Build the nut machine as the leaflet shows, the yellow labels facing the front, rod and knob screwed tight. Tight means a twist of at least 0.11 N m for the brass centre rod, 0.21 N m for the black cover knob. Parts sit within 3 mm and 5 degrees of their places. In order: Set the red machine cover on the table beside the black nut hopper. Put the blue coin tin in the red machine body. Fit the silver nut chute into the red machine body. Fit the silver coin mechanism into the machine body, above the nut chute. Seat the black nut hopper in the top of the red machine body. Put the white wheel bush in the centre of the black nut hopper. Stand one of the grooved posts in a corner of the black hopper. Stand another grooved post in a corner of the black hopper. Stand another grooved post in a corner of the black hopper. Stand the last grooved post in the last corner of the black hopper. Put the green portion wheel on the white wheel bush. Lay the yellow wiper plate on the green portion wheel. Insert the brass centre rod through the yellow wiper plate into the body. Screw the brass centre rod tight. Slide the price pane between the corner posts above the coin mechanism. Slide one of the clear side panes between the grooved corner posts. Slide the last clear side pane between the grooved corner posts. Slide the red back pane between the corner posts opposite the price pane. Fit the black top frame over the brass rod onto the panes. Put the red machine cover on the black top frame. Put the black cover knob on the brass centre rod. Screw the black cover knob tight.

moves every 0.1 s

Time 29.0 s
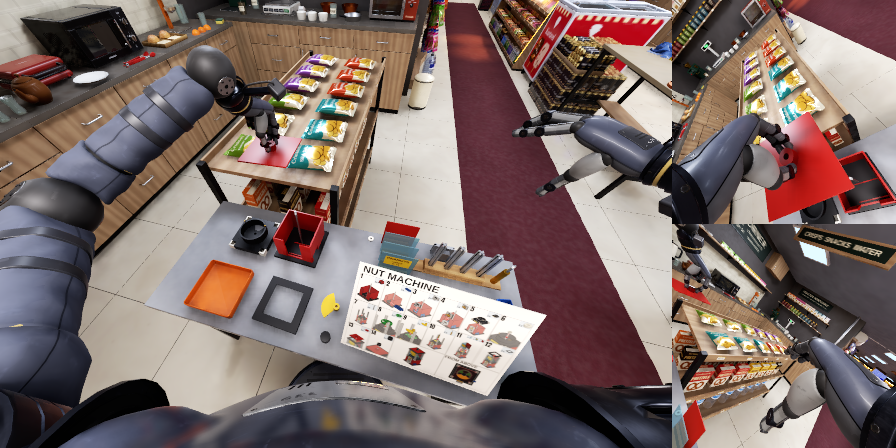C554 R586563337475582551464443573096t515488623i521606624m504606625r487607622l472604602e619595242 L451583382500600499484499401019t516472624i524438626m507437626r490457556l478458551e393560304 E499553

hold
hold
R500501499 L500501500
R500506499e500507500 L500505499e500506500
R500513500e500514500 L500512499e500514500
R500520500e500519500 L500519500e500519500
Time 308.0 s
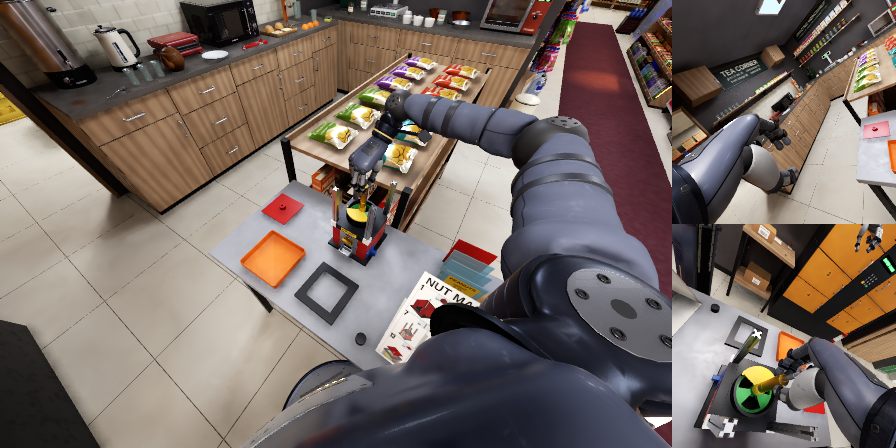C553 R516610374501600500417501445012t513533624i524559625m506560625r490540564l479539558e583551334 L366562282499582557502557418034t515478624i524429625m507429625r490460566l478461559e379566162 E473552

R500498499500553501500t505532486i497486495m499487494r500500497
R500498499500553501500i497485494m499486493r500500497l501501497
R499498499501547501500r500500497e529493476
R499498500501541501500r500500497l501501498
R500498500501538500500t506529488m500487494r500501497l500500498
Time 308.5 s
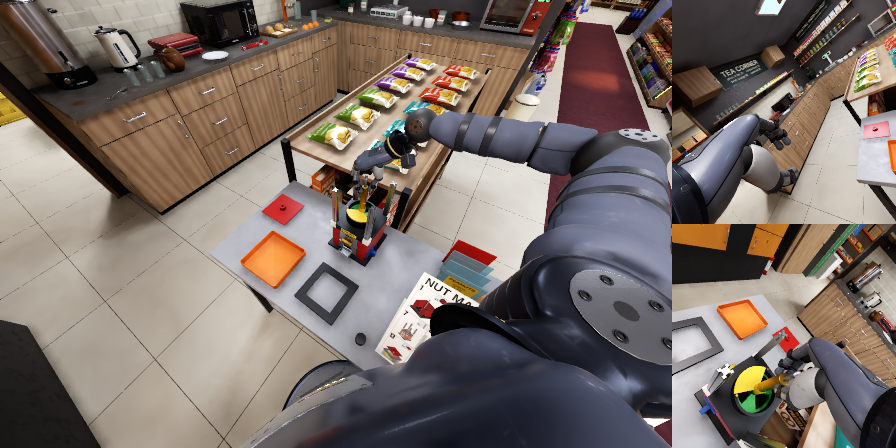C552 R516611374501600500404501529010t513534624i524559625m505560625r490540560l479540554e600550322 L366563282499582557502557418034t515478624i524429625m507429625r490460566l478461559e379567162 E473552

R500498500501537500500t505528488l500500498
R500498500500536500500t505527489i497486494r500501498l500500498
R500498500500536501500t505526489m501488494r500501498l500501498
R500499500500537500500t505525490i498486495m501488495
R500498500501539500500t504525490r499501499
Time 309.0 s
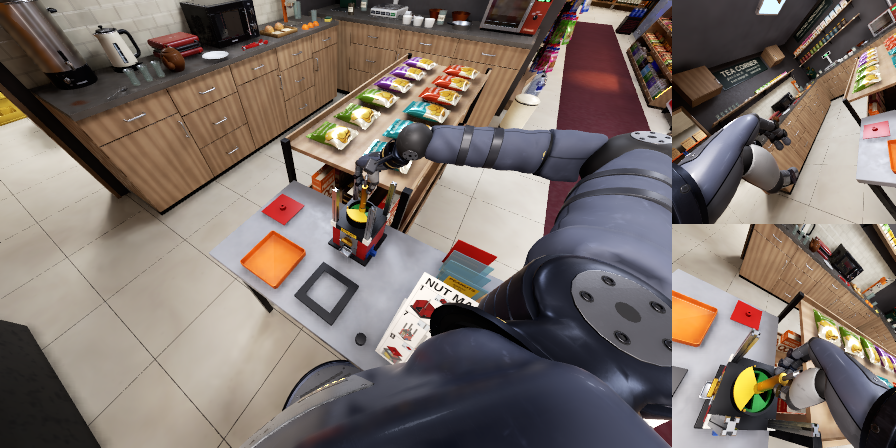C553 R516611374500600499445501583011t514534624i524560625m506561625r490541557l478541551e603550319 L366563282499582557502557418034t515478624i524429625m507429625r490460566l478461559e379567162 E473552

R500498500501543500500r499501499l500501499
R499499500500548500500t504524491
R500499500500552500500t503522491i496487495m499489495r500501499e467499528
R500498500500553500500i497488495m499490495
R500498500500553499500t503521492i497489495
